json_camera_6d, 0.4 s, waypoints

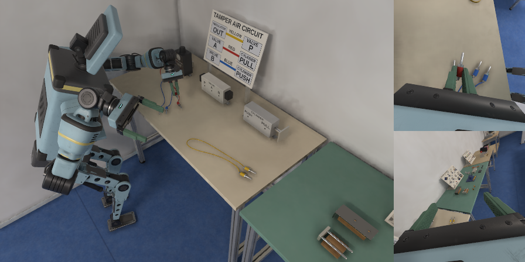R -142 -24 903, 92 39 -8, -37 78 -50, 110. L -118 -212 1614, 20 95 25, -95 25 -20, 13. Base. Camera 1065, -4 -71 -70
{"right": {"position": [-0.142, -0.024, 0.903], "rotation": [0.128, -0.485, -0.865, -0.372, 0.785, -0.496], "gripper": 0.110}, "left": {"position": [-0.118, -0.212, 1.614], "rotation": [0.254, 0.202, -0.946, -0.947, 0.251, -0.201], "gripper": 0.013}, "base": [0.000, 0.000, 0.000]}

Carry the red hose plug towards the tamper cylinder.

{"right": {"position": [-0.141, -0.024, 0.903], "rotation": [0.128, -0.485, -0.865, -0.372, 0.785, -0.496], "gripper": 0.110}, "left": {"position": [-0.120, -0.213, 1.608], "rotation": [0.254, 0.200, -0.946, -0.947, 0.249, -0.202], "gripper": 0.000}, "base": [0.000, 0.000, 0.000]}
